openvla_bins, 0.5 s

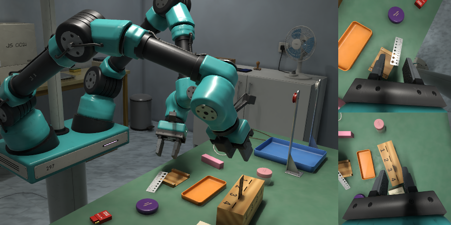R 180 100 854, 45 68 59, 75 8 -66, 36. L -8 135 1107, -24 90 -37, -95 -13 29, 44. Camera 560, 2 -95 -31

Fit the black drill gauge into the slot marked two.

135 162 140 131 83 147 97 118 146 126 137 143 127 120
